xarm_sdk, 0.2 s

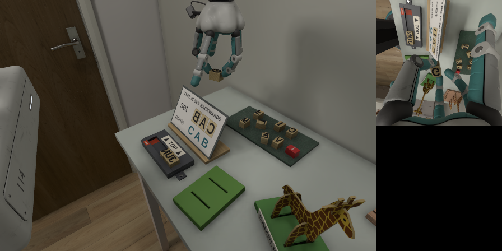R 554 179 244, -7 -3 -100, 76 -65 -3, 28, tips 0 -22 146, 104 -34 137, 12 16 145, -13 20 146, -104 -34 137. Base. Camera 267 -270 482, 31 73 -61, 89 -45 -7
arm.set_servo_cartesian([554.3, 178.8, 244.1, -178.2, 3.8, 49.5])
arm.set_gripper_position(149)
arm.move_thumb(0.0, -21.6, 146.3)
arm.move_index(104.1, -33.8, 136.9)
arm.move_middle(11.9, 16.5, 145.4)
arm.move_ring(-13.3, 19.7, 146.4)
arm.move_little(-104.1, -33.8, 136.9)
base.move(0.0, 0.0, 0.0)

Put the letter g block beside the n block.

arm.set_servo_cartesian([501.1, 193.3, 242.1, -176.0, 4.4, 66.2])
arm.set_gripper_position(69)
arm.move_thumb(0.0, -17.9, 144.7)
arm.move_index(105.9, -34.4, 135.8)
arm.move_middle(11.4, 16.2, 145.2)
arm.move_ring(-11.6, 15.5, 144.8)
arm.move_little(-106.0, -34.4, 135.8)
base.move(0.1, 0.0, 0.0)
